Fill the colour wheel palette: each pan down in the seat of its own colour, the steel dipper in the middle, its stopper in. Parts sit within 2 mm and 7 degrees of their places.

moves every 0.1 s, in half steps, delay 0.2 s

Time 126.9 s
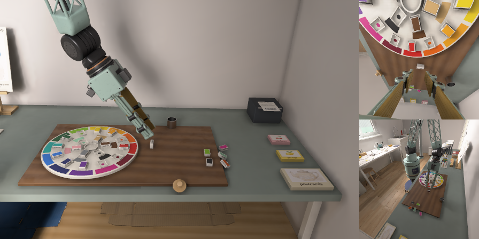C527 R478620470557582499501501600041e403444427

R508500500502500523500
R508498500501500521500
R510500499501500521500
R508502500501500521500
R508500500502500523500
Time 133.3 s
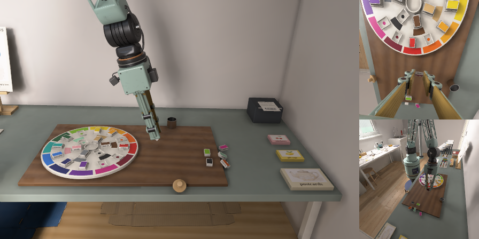C527 R484622470530595500501500600029e416444419

R500508500499500479500
R500512500499500484500
R501518501500500489500
R500520500499500493500
R499516501
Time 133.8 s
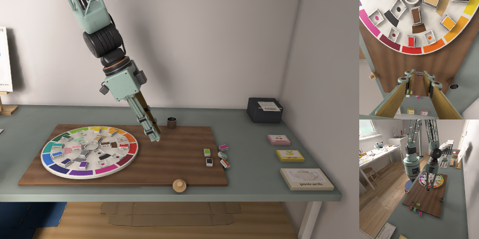C527 R483624470546589500501500600029e411445424

R500512500
R501508499
R501508499
R500512500
R500514500
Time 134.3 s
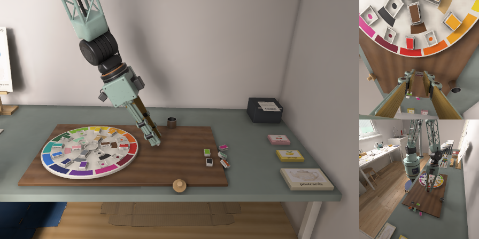C527 R484628470549587499501501600029e412448428

R500508500
hold
hold
R500500500501500499515
hold
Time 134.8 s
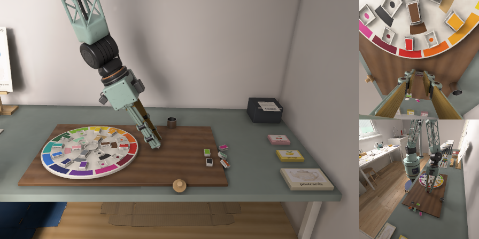C527 R484630470549587499501501600029e413450430

R500500500500500500500
hold
hold
R500490500
R500474500499498501500
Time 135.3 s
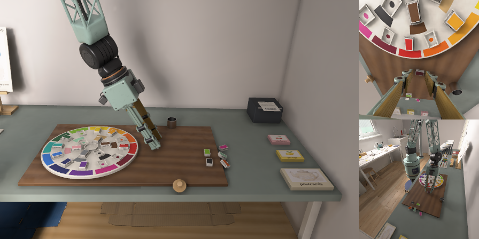C527 R484630470549587500501500600044e413450430

R500468500496490504500
R500474500490480507500
R501482501486474511482
R501488501484470512500
R503494500484468512500
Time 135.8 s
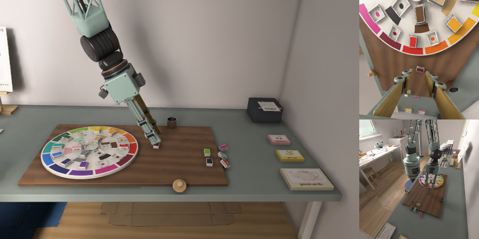C527 R484625470547588500493504600044e412446425

R504498499486468511500
R504500499487468513500
R503500500487466513500
R504500501488466511500
R503500500490466513500
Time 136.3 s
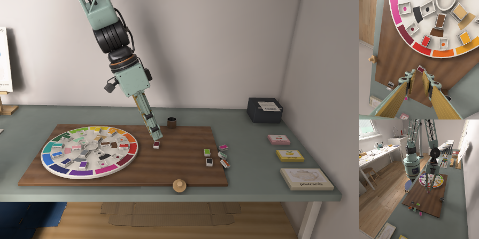C527 R484623470537593499464515592026e414445421

R503500500490464513500
R503502500490464513500
R503502500490464513500
R504500499493464513500
R503500500493464513500
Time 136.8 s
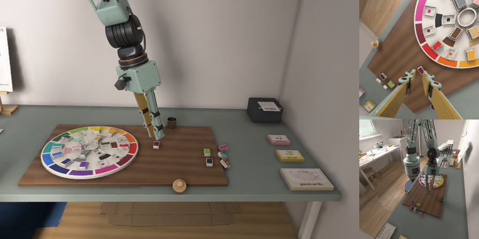C527 R485623470526596500435518573026e418445419

R504500499493464513500
R503500500493464513500
R503500500496464513500
R504500501497462511500
R504504499497462511500
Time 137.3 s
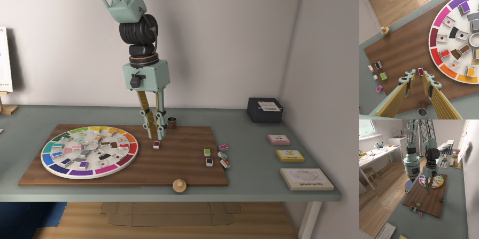C527 R486623470515599499412514546026e423447418

R503504500498464513500
R500508500498466513500
R501510499498470510500
R503510500500478506500
R500510500500486506500
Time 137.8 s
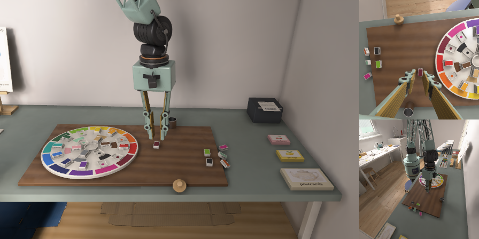C527 R487624470504600500401504513026e428450417

hold
R500502500
R500500500
hold
hold
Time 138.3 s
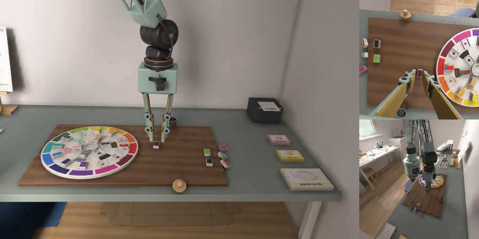C527 R487626470500600500400500501026e431451418

hold
R497506503500506500500
R494512503500510500500
R494518503500508500500
R499518501
R500516500
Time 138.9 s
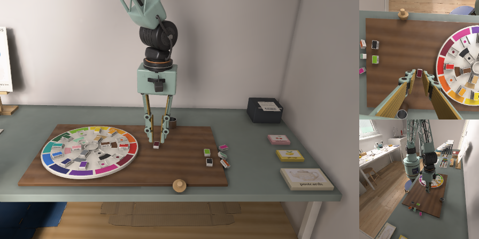C527 R486627471500600500400500505026e431452418

R499514499
R499508499
R500506500
hold
R500500500500500500488
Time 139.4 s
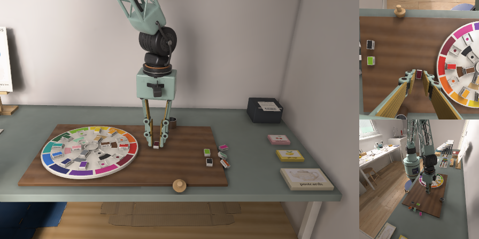C527 R486631471500600500400500507026e433454420

R500500500
hold
hold
hold
R500500500500500500494
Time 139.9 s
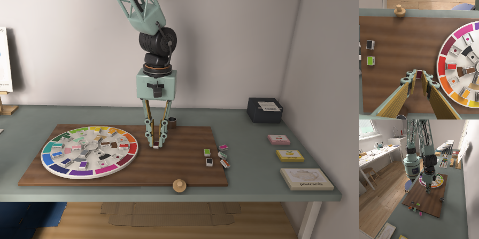C527 R486631471500600500400500507018e433454420

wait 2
R500480500500498500500
R499460499500494500500
R492454494500482500500
R486466488500470500500
R475478480500464500500
R467488474500462500500
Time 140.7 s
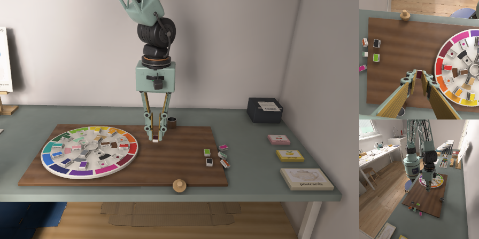C527 R485625470500600500400500500018e429450417

R461494471499462501500
R461498468497464503500
R461500468499464501500
R460502467499464501500
R461500468499464501500
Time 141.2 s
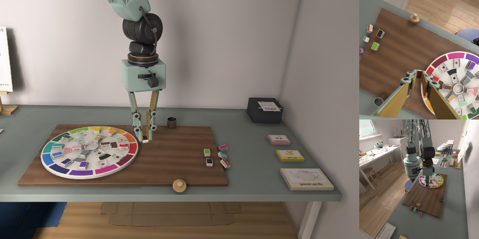C527 R475621462501600500407501462018e423444412

R461498468499462501500
R461500468499462501500
R461500468499464501500
R464502471499464501500
R467506474497464503500
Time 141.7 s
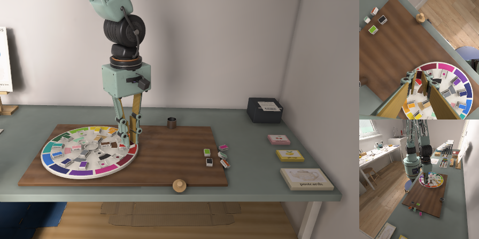C527 R464621454501600501427501432018e417439407

R475510480497466503500
R480512486499470501500
R487512490500478500500
R492510494499488501500
R497506497499494501500
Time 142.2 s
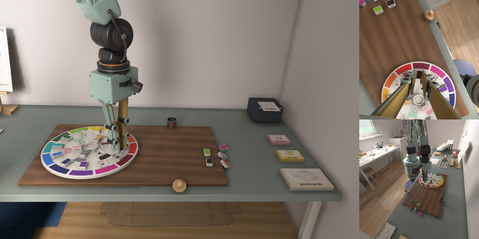C527 R457624448501600500451500413018e414437406

R500504500
hold
hold
R499504499
R499510499
R500512500
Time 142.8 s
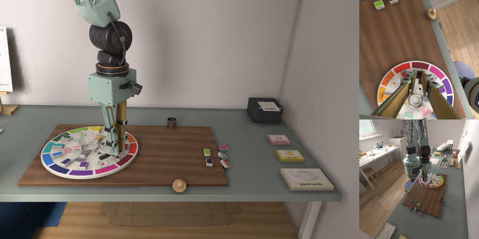C527 R457625447500600499455500411018e415438406

R500512500
R500510500
R500508500
R499504501
hold
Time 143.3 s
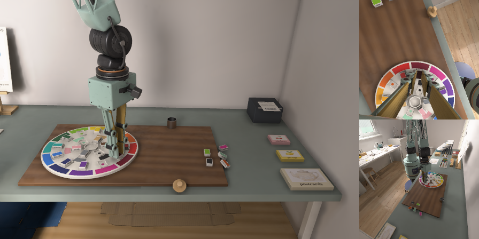C527 R456628447500600499455500411018e417439408

hold
R500500500
hold
hold
hold
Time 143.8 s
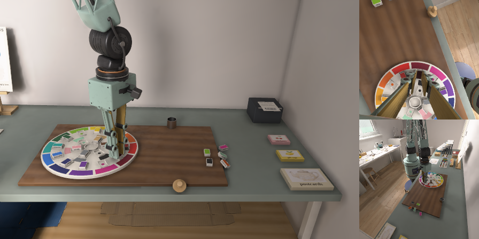C527 R456628447500600499455500411018e417439408

R500500500500500500510
R500500500500500500508
hold
hold
R500496500
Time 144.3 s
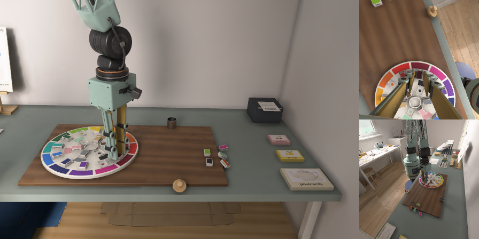C527 R456628447500600499455500411028e417439408

R500486500
R507478502501508501500
R524478505501522501500
R546484511500530500500
R569492514500534500500
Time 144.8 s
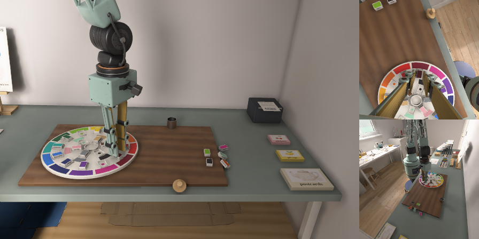C527 R458625447500600500451500413026e416438406

R586496517500534500500
R596500519500534500500
R599498519500534497500
R600500517500534497500
R599500519500534497500
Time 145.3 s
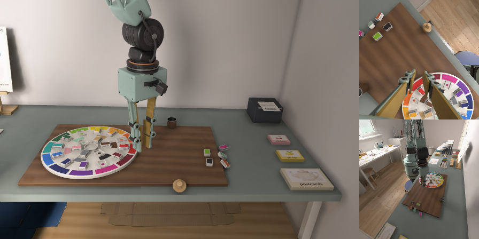C527 R479623452498600500426499433026e425442406

R600502520500536494500
R600502520500534494500
R599500519501534496500
R596502519501534496500
R587504519501534496500
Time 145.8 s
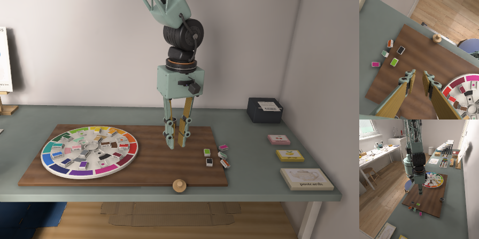C527 R506623457498600500408498461026e439452409

R577508517500534494500
R561512511500530494500
R544512508501524496500
R527510505501518496500
R514508503501512496500
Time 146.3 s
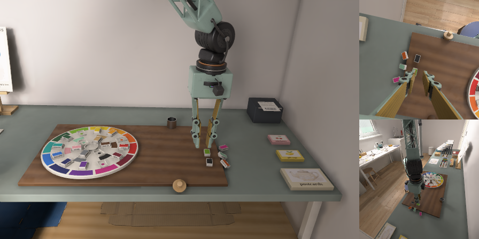C527 R526624461499600499400499490026e452463411

R506506503
hold
hold
R500500500500500500500
hold
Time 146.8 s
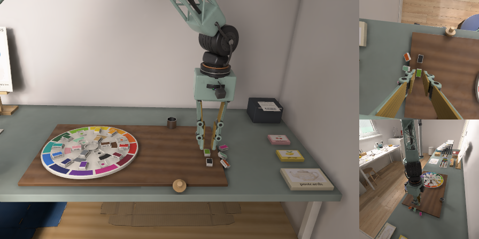C527 R529626461500600500400500498026e454465412

hold
R501510501
R501522501
R501526501
R500518500
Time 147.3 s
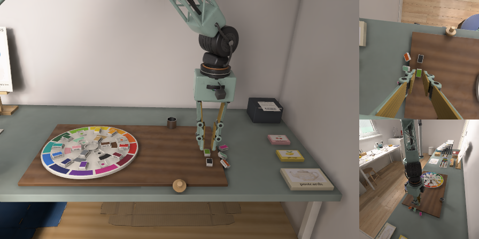C527 R529627461500600500400500498026e454465412

R500510500
R500506500
hold
R500502500500500500488
hold
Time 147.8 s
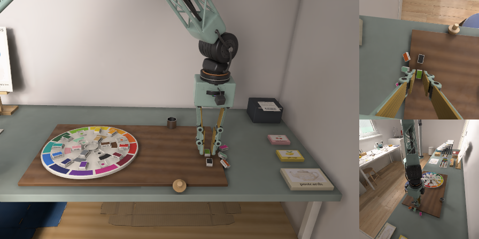C527 R529631462500600500400500498026e456468413

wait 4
R500500500500500500494
hold
hold
R500478500
R497458500500498500500
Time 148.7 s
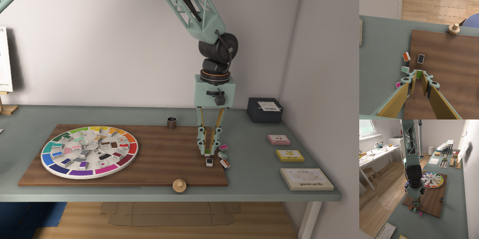C527 R529631462500600500400500498018e456468413

R480454502500494500500
R459466509500490500500
R432480513499486501500
R411486517499486501500
R398496518499488501500
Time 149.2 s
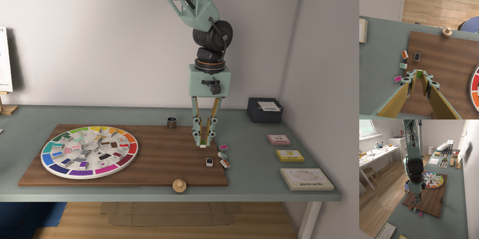C527 R523623463501600501400501492018e451462411

R396496519499488501500
R396500519500486503500
R394500519500486506500
R394500519500486506500
R395500521499488504500
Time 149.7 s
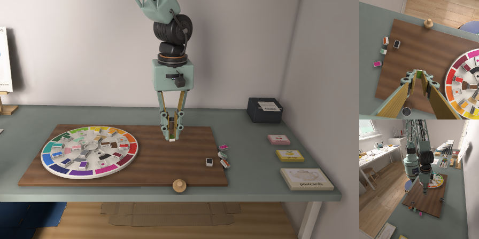C527 R496622468502600500402502479018e435452414

R396500519500488503500
R394500519501486504500
R395500518501486504500
R395500521500488506500
R395500521499488504500
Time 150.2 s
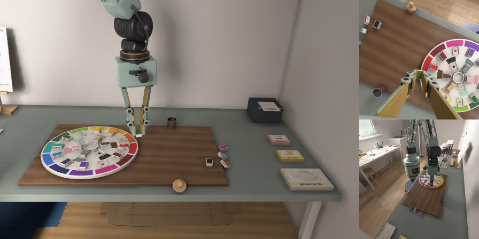C527 R470622472502600500405502469018e419445417

R395500521499486504500
R394500519501486504500
R396500519501488504500
R403502518500488506500
R415506515500486506500
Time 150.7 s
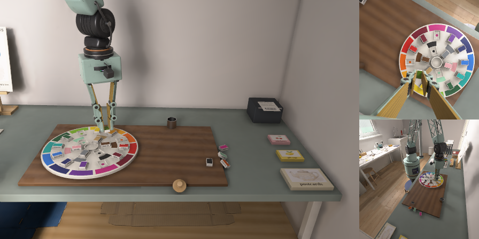C527 R441622478502600500410502457018e403440421

R433512514500488506500
R447512512501490504500
R466512508500492503500
R480510502
R491508503500498503500
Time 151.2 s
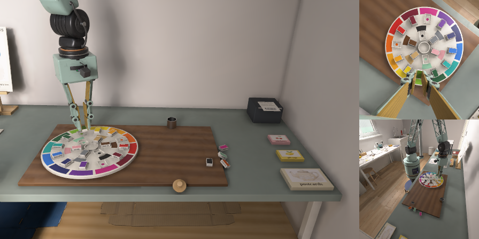C527 R419624482501600500415501447018e392439425

R499506501
R501502501
hold
hold
hold
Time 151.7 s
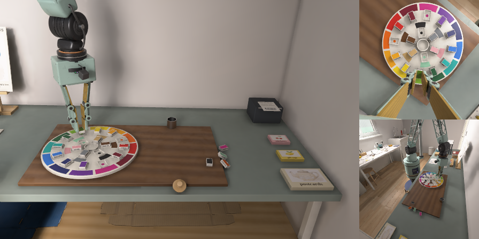C527 R418625482500600500416500445018e392440426

R499504501
R499510501
R501512501
R501512501
R500510500
R500508500
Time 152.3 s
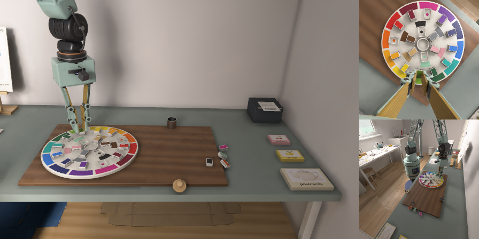C527 R417627482500600500416500445018e392441428

R500506500
hold
hold
R497500500
R497494500
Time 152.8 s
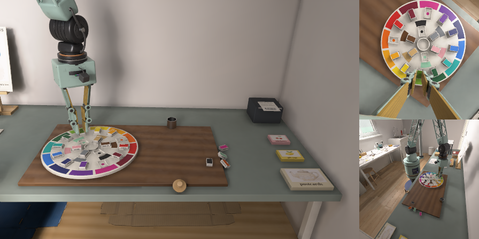C527 R418628482500600500416500445018e393441428

R497492500
hold
R500502500501500501500
R500508500
R500510500
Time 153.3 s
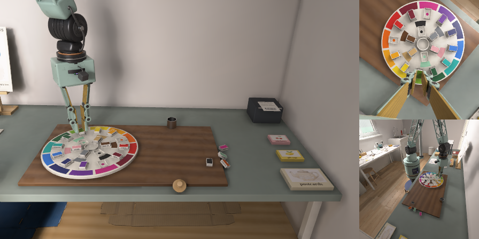C527 R417627482500600500416500445018e392441428

R500512500
hold
hold
R499500501
R499494501
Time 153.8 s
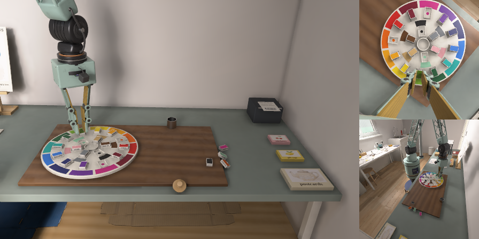C527 R417628482500600500416500445018e393441428

R499492501
hold
R500502500
R500508500
R500510500
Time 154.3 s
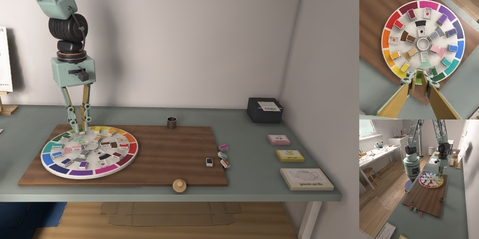C527 R417627482500600500416500445018e392441427

R500512500
hold
hold
R499498501
R499488501
R499480501
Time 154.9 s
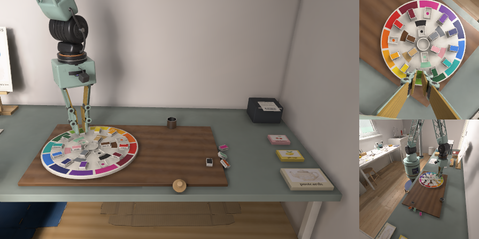C527 R417628482500600500416500445018e393441428

R496480504
R471490525
R441500546
R427510557
R430516554
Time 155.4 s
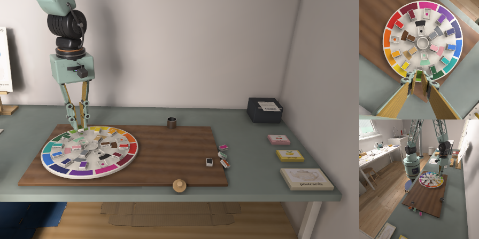C527 R415624484500600501416500446018e390439427

R448518542
R467516523
R487510510
R496508504
R500510500
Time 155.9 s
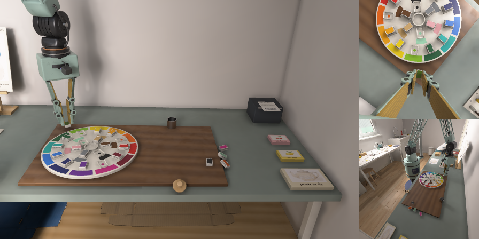C527 R399628496501600499416500445018e381443436

R500512500
R500512500
R500508500500500500515
R500504500
hold
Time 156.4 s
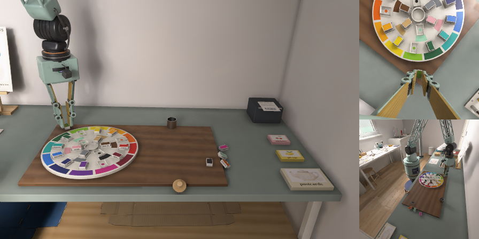C527 R399630497500600500416500445018e382445438

hold
hold
hold
R501498499
R501490499
R500480500
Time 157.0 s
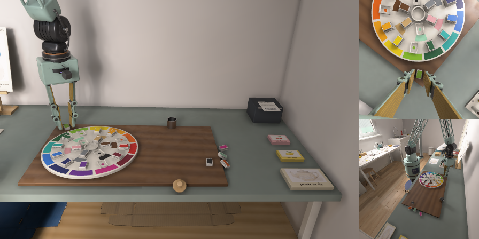C527 R399631497500600500416500445033e382445438

R499478501
R500482500
R500488500
R500492500
hold
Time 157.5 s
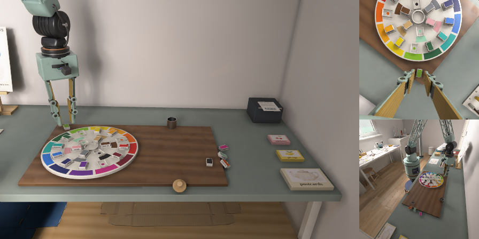C527 R399627497500600500416500445033e381443435

hold
hold
R499510501500500500494
R499522501
R499524501
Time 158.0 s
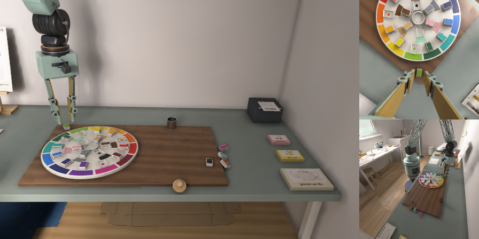C527 R399626497500600500416500445033e381442435

R500518500
R500512500
R500508500
hold
hold
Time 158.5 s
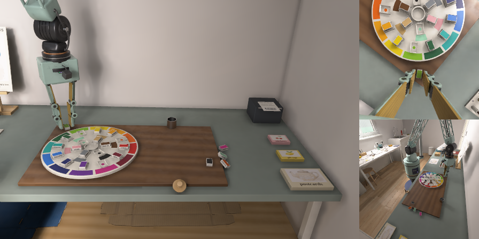C527 R399631497500600500416500445027e382445438

R500500500500500500487
hold
hold
hold
hold
hold
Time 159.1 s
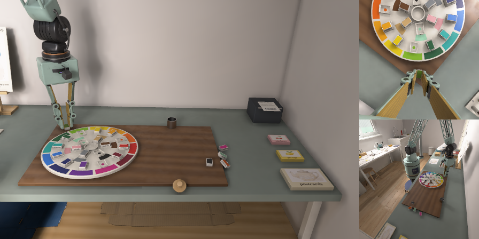C527 R399631497500600500416500445018e382445439

R500500500500500500494
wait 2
R500484500
R504470496
R532466475
R560476453
R576484441500500500500
R573492443
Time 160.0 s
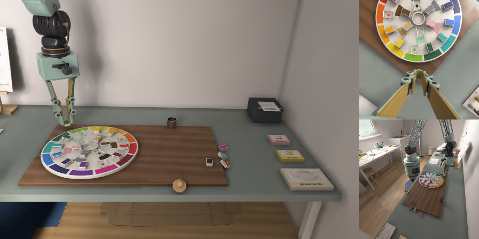C527 R401626495500600500416500445018e382442434

R552500458
R532504475
R514506489
R506504497
hold
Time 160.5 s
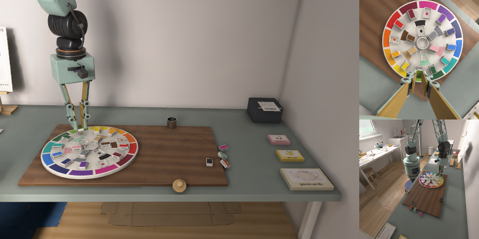C527 R417624483499600501416500445018e392439425

hold
hold
R499504501
R497510503
R499514501
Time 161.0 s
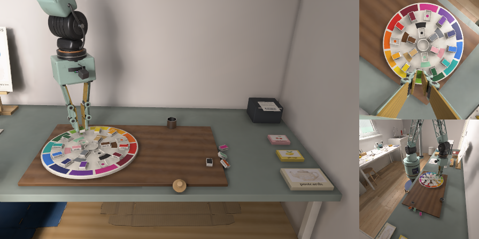C527 R418625482500600500416500445018e392440426

R500512500
R500510500
R500508500
hold
hold
